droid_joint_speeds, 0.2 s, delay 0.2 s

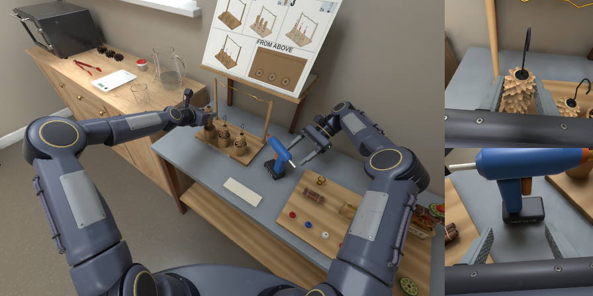R joints 22 64 22 39 -1 103 -122, 571 -239 68, -34 65 -68, 88 47 1, 74. L joints 23 49 36 83 -4 3 -49, 715 120 142, 76 -49 -43, -54 -84 0, 40. Torso joints 392. Base. Camera 53 7 650, 67 6 -74, 9 -100 0

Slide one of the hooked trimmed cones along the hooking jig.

[0.00, 0.00, 0.00, 0.00, 0.00, 0.00, 0.00, 0.33, -0.21, 0.11, -0.14, -0.27, 0.02, 0.09, 0.05, 0.72, 0.000, 0.000, 0.000, 0.00]
